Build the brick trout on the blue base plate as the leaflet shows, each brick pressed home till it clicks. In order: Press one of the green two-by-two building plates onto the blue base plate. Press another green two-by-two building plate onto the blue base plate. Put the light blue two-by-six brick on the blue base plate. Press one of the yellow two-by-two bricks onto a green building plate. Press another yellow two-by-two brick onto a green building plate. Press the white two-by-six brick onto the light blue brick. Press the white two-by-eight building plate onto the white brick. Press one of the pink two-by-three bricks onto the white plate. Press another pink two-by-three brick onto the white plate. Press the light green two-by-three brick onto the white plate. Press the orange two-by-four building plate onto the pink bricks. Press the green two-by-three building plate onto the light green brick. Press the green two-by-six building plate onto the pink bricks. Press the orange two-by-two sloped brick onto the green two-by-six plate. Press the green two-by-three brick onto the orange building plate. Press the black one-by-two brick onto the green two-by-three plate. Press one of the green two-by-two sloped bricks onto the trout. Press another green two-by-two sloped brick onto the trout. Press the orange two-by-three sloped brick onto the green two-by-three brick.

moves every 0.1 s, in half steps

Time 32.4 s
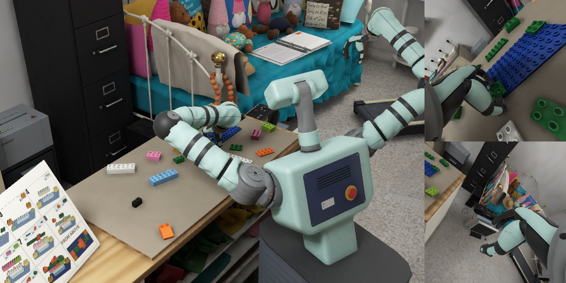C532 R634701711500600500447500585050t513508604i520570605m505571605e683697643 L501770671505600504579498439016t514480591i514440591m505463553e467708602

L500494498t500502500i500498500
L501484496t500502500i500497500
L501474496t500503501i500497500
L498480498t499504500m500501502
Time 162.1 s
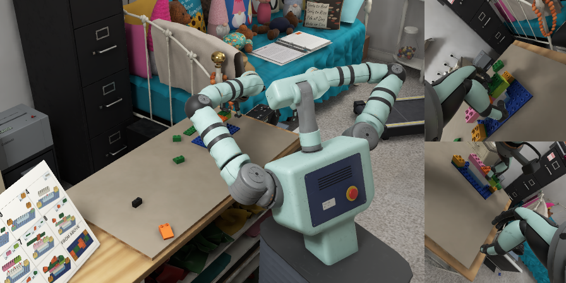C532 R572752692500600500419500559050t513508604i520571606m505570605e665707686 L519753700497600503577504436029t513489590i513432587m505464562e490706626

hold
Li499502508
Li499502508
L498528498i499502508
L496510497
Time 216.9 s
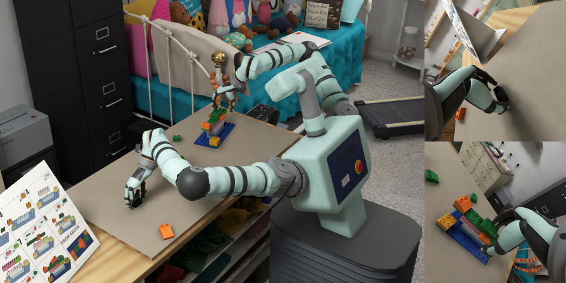C532 R512742693500600500408501540050t513508604i520570605m505571605e595701728 L440767586500600500558500581031t513491604i513431605m505463563e489717539

Lt500487500i500512500
Lt500488500i500512500
Lt500498500i500503500
Lt500495499i501506499m500500498
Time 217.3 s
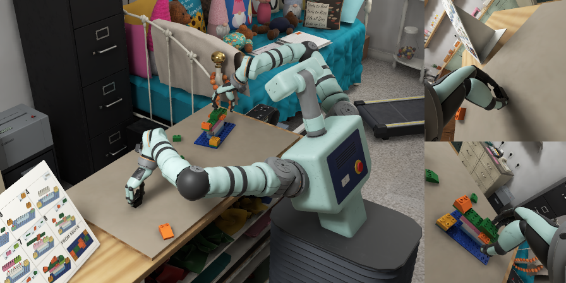C532 R512742693500600500408501540050t513508604i520570605m505571605e595701728 L440767586500600500558500581017t513481605i513440606m505463563e489717539

Lt500490497i501511496m500500497
Lt501487497i502513497
Lt501486497i501514497m500500497
Lm500500497
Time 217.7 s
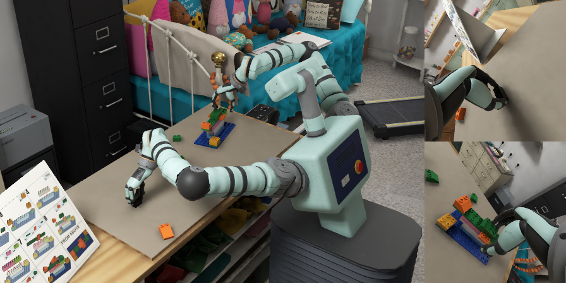C532 R512742693500600500408501540050t513508604i520570605m505571605e595701728 L440767586500600500558500581016t513481604i513442605m505463560e489717539

hold
Li502513496m500500497
hold
hold
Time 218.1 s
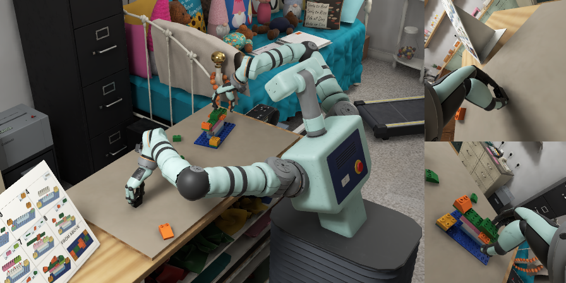C532 R512742693500600500408501540050t513508604i520570605m505571605e595701728 L440767586500600500558500581016t513481604i513442605m505463556e489717539

R511490496 L504480503m500500498
R520484490 L507464507500502500500
R536488483 L519460526500510500500
R550498473 L533462551500518502500m500499498
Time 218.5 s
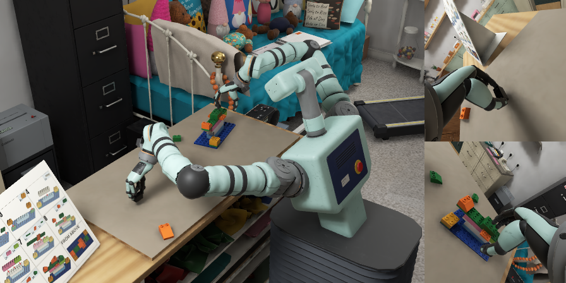C532 R516740691500600500408500540050t513508604i520570605m505571605e598699728 L441762589501600500561499579016t513481604i513442605m505463554e489715540

R562510465 L544462574500524502500
R571520461 L554464588500528500500
R573526461 L555464591500530498500e493456558
R571530461 L555464591500530498500
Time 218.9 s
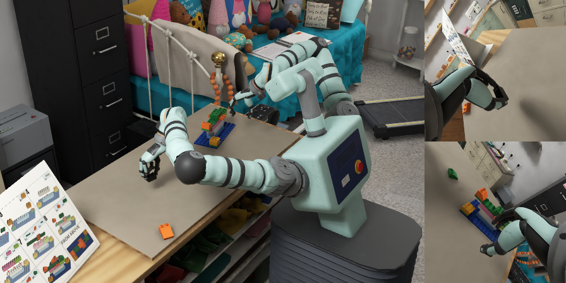C532 R529744684500600500408500540050t513508604i520570605m505571605e604697728 L450756604500600500574500567016t513481604i513442605m505462553e487708549

R562528465 L555464591500530500500
R549524471 L555468591500530500500
R534516480 L555468592500530498500
R523510488 L555468592502532498500
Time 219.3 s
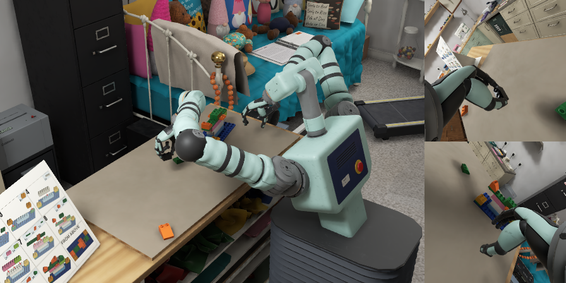C532 R541751677500600500408500540050t513508604i520570605m505571605e606695728 L464748627500600499589500546016t513481604i513442605m505462553e487700564

R514504493 L555470592502532500500
L555470592502530498500
L555472592502530498500
L557472593502532500500e505496576
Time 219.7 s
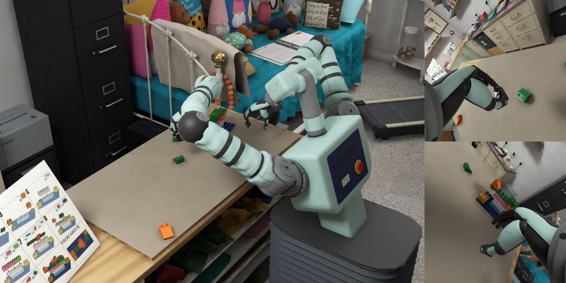C532 R543751676500600500408500540050t513508604i520570605m505571605e606694727 L474742645500600499596500527016t513481604i513442605m505462553e489694579

L557474593502532500500
L555476592502532498500
L555478592502532498500
L555484592502532500500
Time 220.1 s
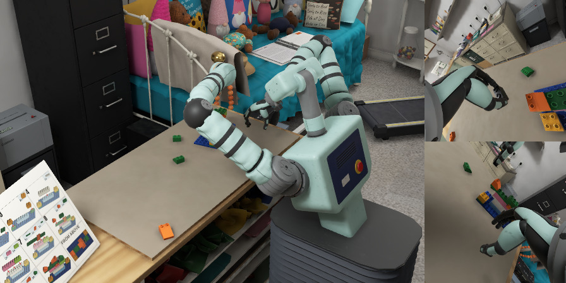C532 R543751676500600500408501540050t513508604i520570605m505571605e606694727 L487737666500600499600500503016t513481604i513442605m505462553e493694596

L555492592502532500500e513526580
L555500594502532500500e514536584
L555504594502532498500
L553506590504532499500
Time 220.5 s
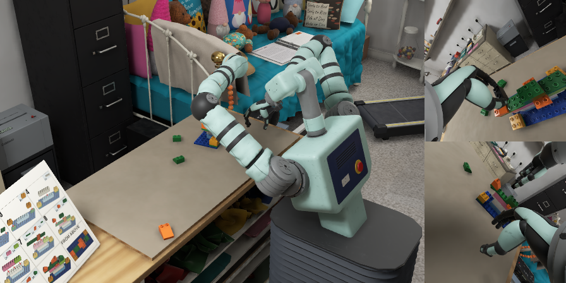C532 R543751676500600500408501540050t513508604i520570605m505571605e606694727 L499737687500600498598500479016t513481604i513442605m505462553e498698614

L548510579504528501500
L537514562502522500500
L521516539502514500500
L511518518
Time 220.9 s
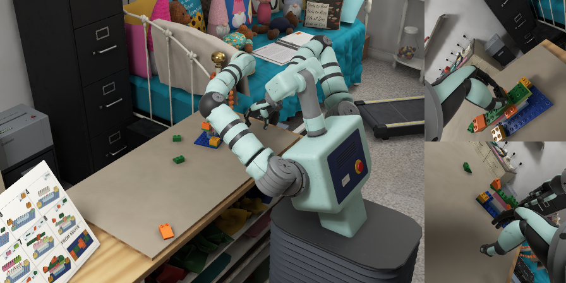C532 R543751676500600499408501540050t513508604i520570605m505571605e606694727 L509740703500600498592499461016t513481604i513442605m505462553e503704625

L503510505502502498500
L500502498502502498500
hold
L501496496502500500500
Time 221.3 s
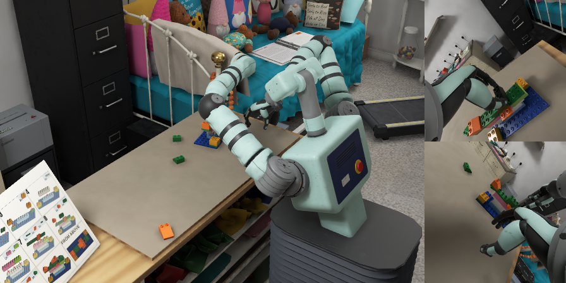C532 R543751676500600499408501540050t513508604i520570605m505571605e607694727 L509742705501600500591499459016t513481604i513442605m505462553e502706626

R500498498
hold
hold
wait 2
R499496496 L499498496
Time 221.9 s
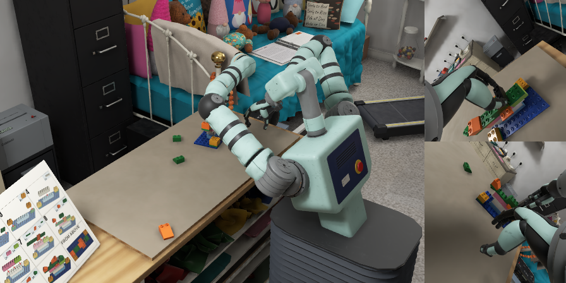C532 R543752676500600499408501540050t513508604i520570605m505571605e606695727 L509742705500600500591500459016t513481604i513442605m505462553e502706626

R497496493 L497498495
hold
hold
hold
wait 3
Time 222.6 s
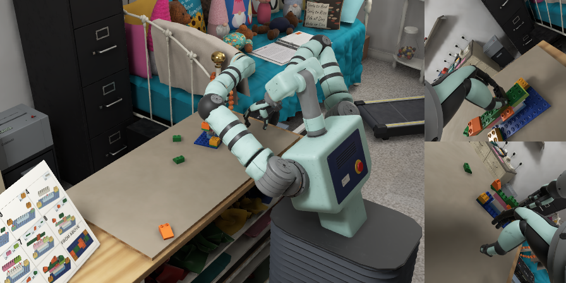C532 R543751676500600499408501540050t513508604i520570605m505571605e606694727 L509742705500600500591500459016t513481604i513442605m505462553e502706626

L503500496498498500500
L503504496498496500500
L503510496
L503518495
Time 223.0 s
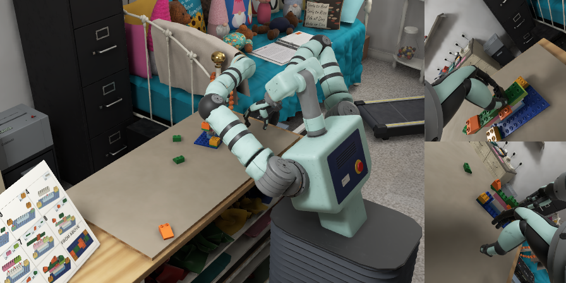C532 R543751676500600499408501540050t513508604i520570605m505571605e606694727 L509744705500600499592499461016t513481604i513442605m505462553e502706626

L501516494
L497512495
L496506497t502485497
L498502500
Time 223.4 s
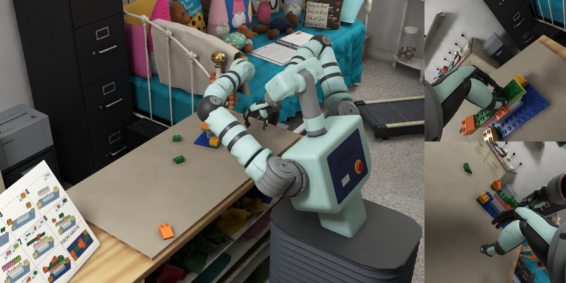C532 R542751676500600499408501540050t513508604i520570605m505571605e606694727 L509747704500600499592499461016t513481604i513442605m505462553e501707626

L500500498
hold
L501498496
hold
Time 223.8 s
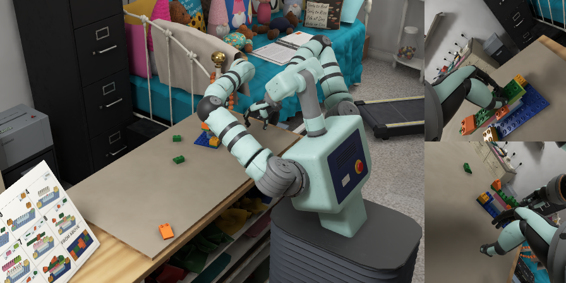C532 R543751676500600499408501540050t513508604i520570605m505571605e606694727 L509747704501600499592499461016t513481605i513442605m505462553e501708626

hold
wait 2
Lt501484495i501515496
L501500496t502483495i502515496
L501504496t501483495
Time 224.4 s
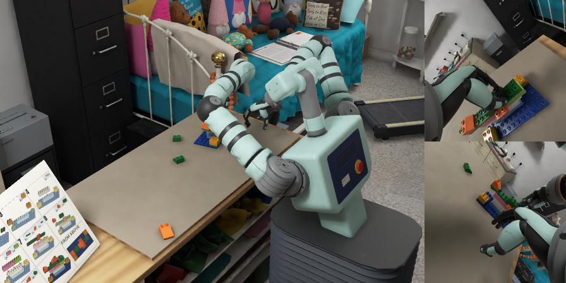C532 R543751676500600499408501540050t513508604i520570605m505571605e606694727 L509748704500600499592499461016t514480604i513442605m505462553e501708626

L501506496
L500508498
L500508498
hold
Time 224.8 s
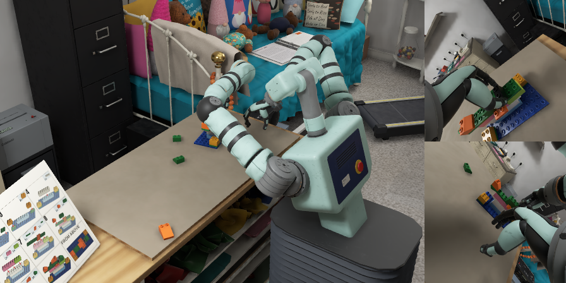C532 R543751675500600499408500540050t513508604i520570605m505571605e606694727 L509748704500600499592499461016t513480604i513441605m505462553e501708626

hold
R500498498
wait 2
L500500498t501488497i501512497
L500496498t500496499i500504499
Lt500501500i500499500
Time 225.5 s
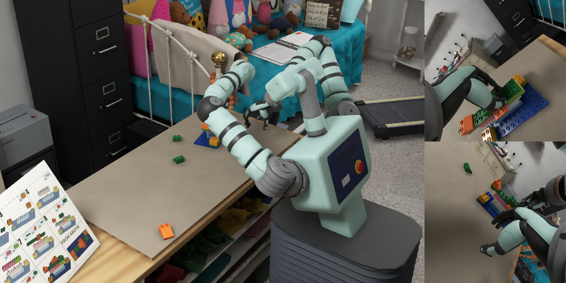C532 R543752676500600499408501540050t513508604i520570605m505571605e606694727 L509748704501600499592499461017t513481604i513441605m505462553e501708626

Lt500501500
Lt500501500i500498500
L501496496t500502500i500498500
L501488496t500505500i500494500m500500501e499506504
L501476496t500508500i500493500m500501505e503500505
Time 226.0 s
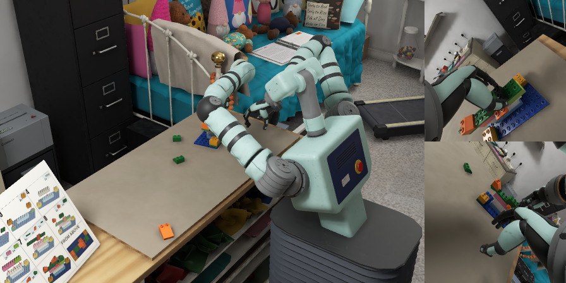C532 R543752676500600499408501540050t513508604i520570605m505571605e606694727 L509748704500600499592499461022t513484604i513438605m505462553e501708626

L500470498t500506500i500494500e505496503
L500468498m500500505
L503478496m500500505
Lm500500505
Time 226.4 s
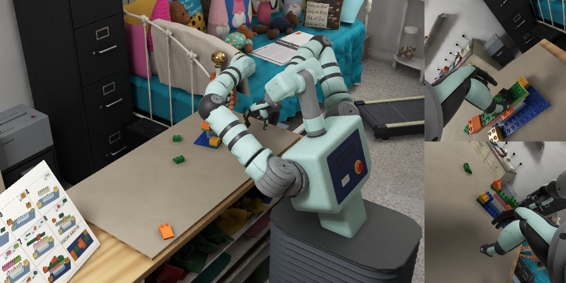C532 R543751676500600499408500540050t513508604i520570605m505571605e606694727 L509742704501600499592499461030t513489604i513432605m505463559e502706626

hold
L498498498
hold
Le509484498
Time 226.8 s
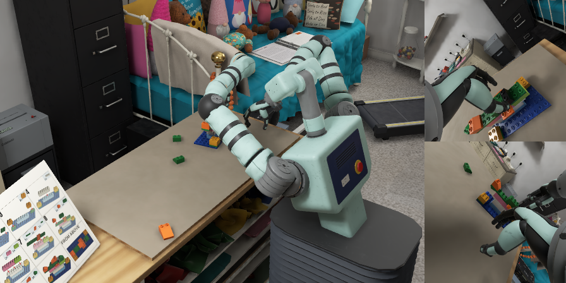C532 R543752676500600499408501540050t513508604i520570605m505571605e606695727 L509742704501600499592499461030t513490604i513432605m505463562e502706626

Le518464489
L503496496e526458491
Le530460494
Le527468495
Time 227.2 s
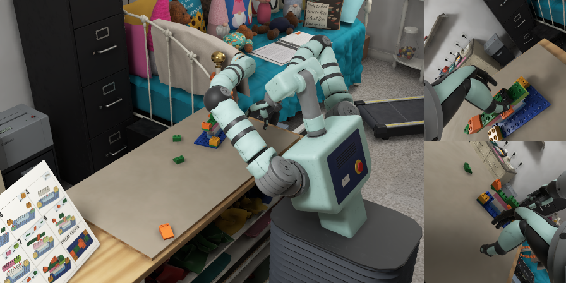C532 R543752675500600499408501540050t513508604i520570605m505571605e606694727 L509743704500600499592499461030t513490604i513432605m505463562e508696623

hold
hold
hold
hold
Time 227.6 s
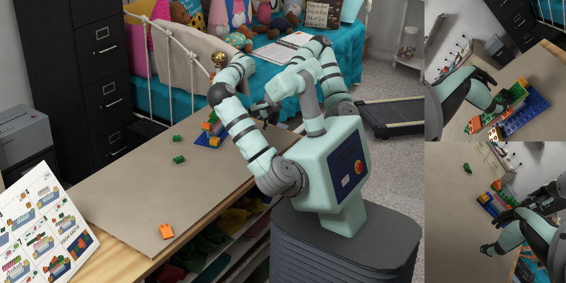C532 R543752676500600499408501540050t513508604i520570605m505571605e606695727 L509742704500600499592499461030t513490604i513432605m505463562e509694623

L501496496
L501490496
L500480498
L500480498
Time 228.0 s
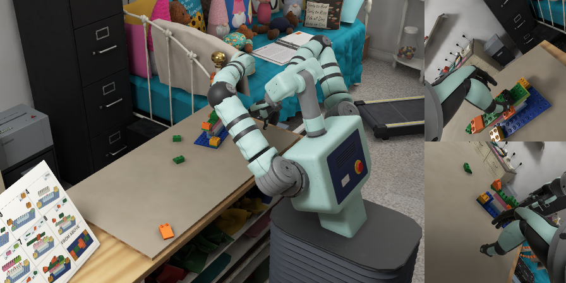C532 R543752676500600499408501540050t513508604i520570605m505571605e606695727 L509740704501600499592499461030t513490604i513432605m505463562e510694622

L501488496
hold
hold
hold
B497503500
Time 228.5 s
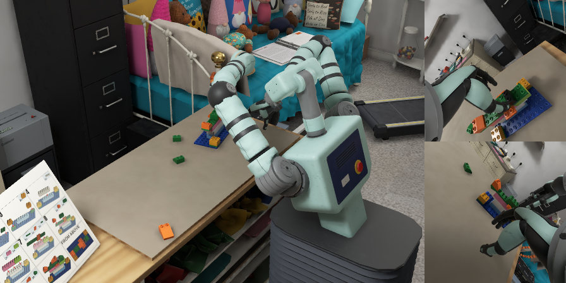C532 R543752676500600499408501540050t513508604i520570605m505571605e606695727 L509739704501600499592499461030t513490604i513432605m505463562e510693622

B489511500
B482519501
B481520501
B487513500
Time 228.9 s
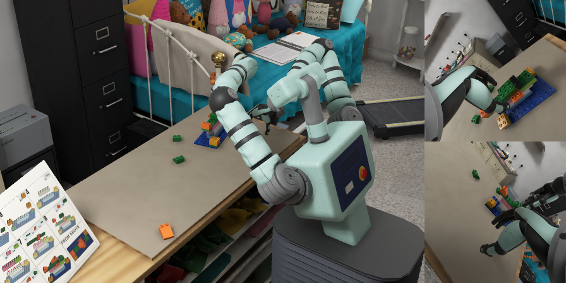C532 R543751665500600500408500540050t513508604i520570605m505571605e606694717 L510739694500600500592499461030t513490604i513432605m505463562e511693612

hold
hold
hold
hold
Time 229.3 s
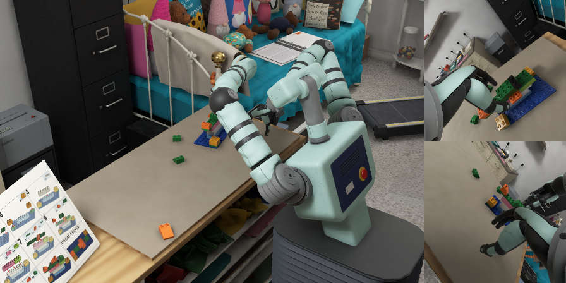C532 R543752666501600499408501540050t513508604i520570605m505571605e607695717 L510740695501600499592499461030t513490604i513432605m505463562e511694612

hold
hold
hold
hold
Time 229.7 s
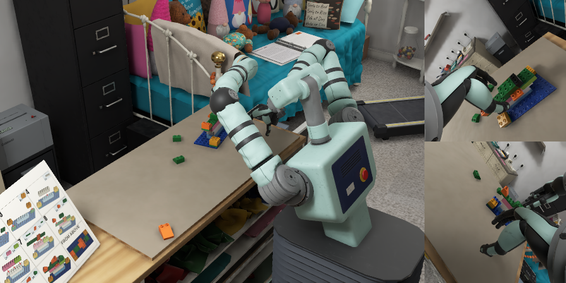C532 R544751664500600500408500540050t513508604i520570605m505571605e607695716 L510739693500600499592499461030t513490604i513432605m505463562e511693611

hold
hold
Lt500501500i500498500m500500501
Lt500506501i502493501m499499511
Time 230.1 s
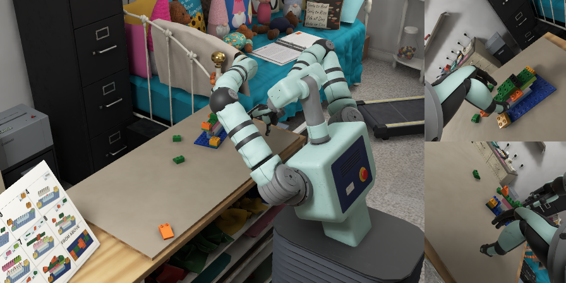C532 R544751665500600499408500540050t513508604i520570605m505571605e607695716 L510739693500600499592499461031t513490604i513431605m505463563e511693611

Lt500513501i504486501m499490529
Lt500518500i505485500m499465540
Lt500515498i505487498m501454531
Li504493498m501457515
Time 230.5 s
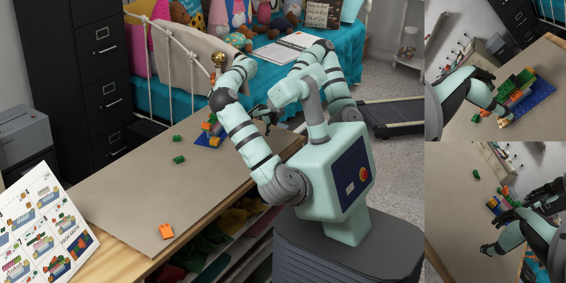C532 R544752665500600499408501540050t513508604i520570605m505571605e607695716 L510739693501600499592499461075t513508604i518414605m505428605e511693611

Lm501477502
Li501497499m501489499
hold
hold
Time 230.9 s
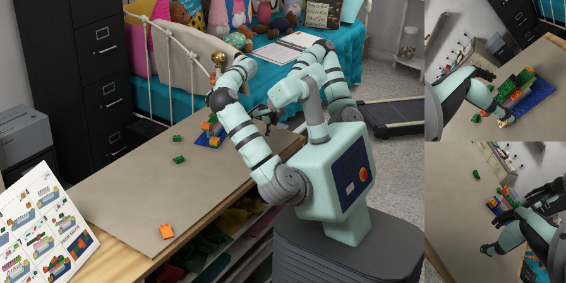C532 R544752665500600499408501540050t513508604i520570605m505571605e607695716 L510739693501600499592499461081t513510603i520412605m506411605e511693611

Lm500499500
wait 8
L496496491500510500500t500493501i500502500m500503500
L487494481500522500500t500487501i500508501m500508500
L479492471500532500500t500484501i500512500m500512500
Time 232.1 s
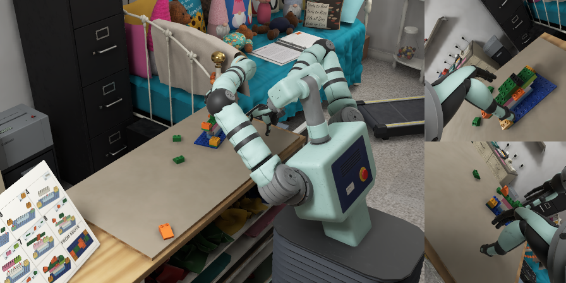C532 R544752665500600499408501540050t513508604i520570605m505571605e607695716 L509739692500600499588499453077t513504604i520416606m506414605e508694608

L474492466500540500500t500488500m500513500
L469492459500552500500t500494500m500512500
L464492454500560498500t500497500m500505500
L461494451500562498500t500498500i500501500m500501500
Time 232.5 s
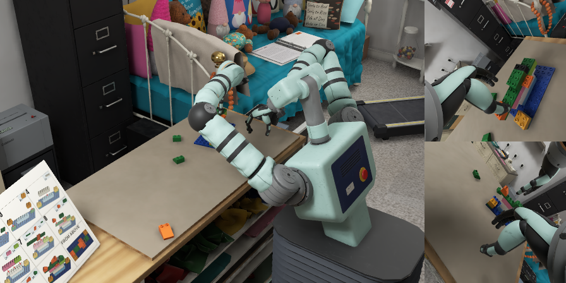C532 R544752665500600499408500540050t513508604i520570605m505571605e607695716 L502738684500600499564500424055t513493604i520425605m506428605e493700595

L463494452500562500500t500494500i500503500m500501500
L462496454500564500500t500499500i500504500m500502500
L462496454498564498500t500496500
L462498454498564498500t500502500i500502500
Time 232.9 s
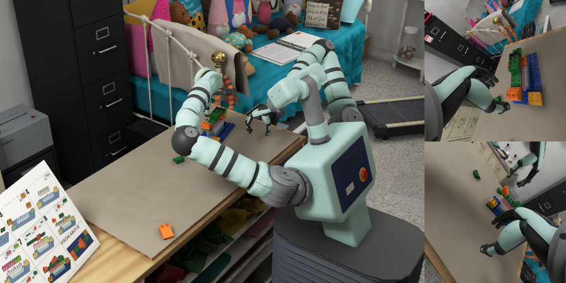C532 R544752665500600499408501540050t513508604i520570605m505571605e607695716 L493737673499600500521500402049t513490604i520428605m506429605e482711581

L463500452500564498500
L463504452500564498500
L462510454498564500500
L464524454498564500500
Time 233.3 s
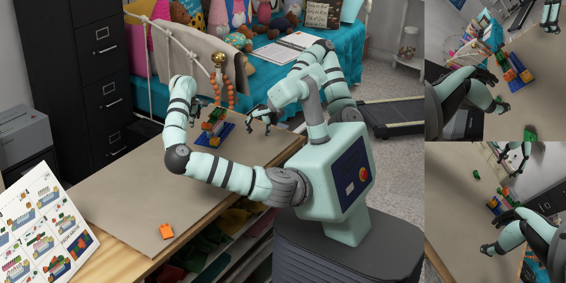C532 R544752664500600500408501540050t513508604i520570605m505571605e607695716 L484739663499600500473500404050t513491604i520429605m506429605e477721573

L464542454498564498500
L464556454498564498500
L464564456498562498500
L469562461498554500500
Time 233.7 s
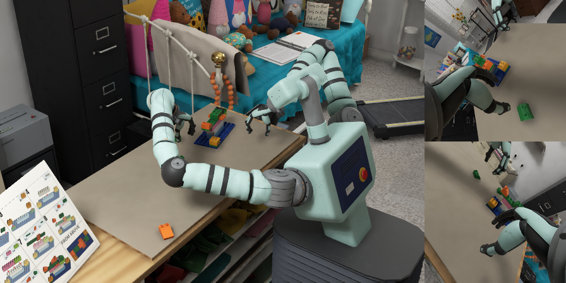C532 R543752665500600499408501540050t513508604i520570605m505571605e607695716 L476751653500600501431500427050t513492604i520429605m506429605e475732572

L478550469498546500500
L484536476498534500500
L491524484498522500500
L497510493
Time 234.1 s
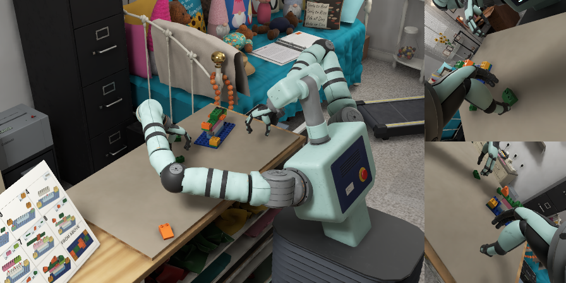C532 R544752665500600500408501540050t513508604i520570605m505571605e607695716 L471760648500600501414501448050t513492604i520429605m506429605e474737573

hold
hold
hold
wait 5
L504496499
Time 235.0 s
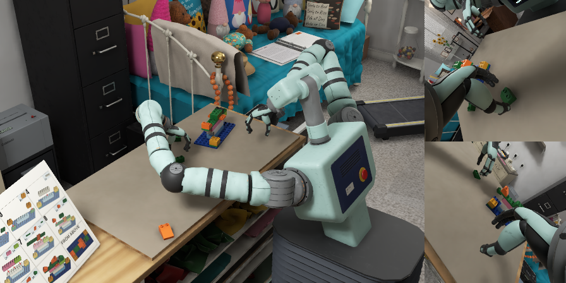C532 R544752665500600500408501540050t513508604i520570605m505571605e607695716 L471760648500600500414500449050t513492604i520429605m506429605e474737573

hold
hold
hold
L504512501500496502500t500494500i500506500m500505500
L506526501500494502500t500489500i500512500m500511500
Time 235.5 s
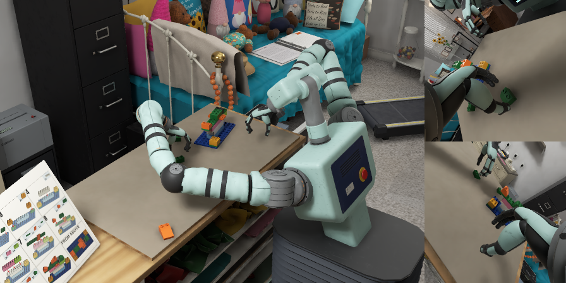C532 R544752665500600500408501540050t513508604i520570605m505571605e607695716 L471761648500600500414500448050t513492604i520429605m506429605e474737573

L506528501t500488500i500512500m500512500
L504524499t500489500i500511500m500512500
L502516498t500498500i500501500m500501500
L502508498t500494499i500502500m500501499
